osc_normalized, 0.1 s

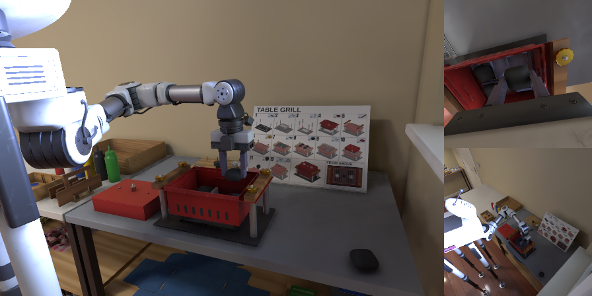R 610 -165 138, 0 0 -100, 27 -96 0, 47. Base. Camera 34 -621 423, 73 63 -28, 64 -77 -6

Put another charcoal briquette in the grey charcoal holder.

[0.001, 0.002, -0.082, 0.000, 0.000, 0.000, 0.33, 0.000, 0.000, 0.000]
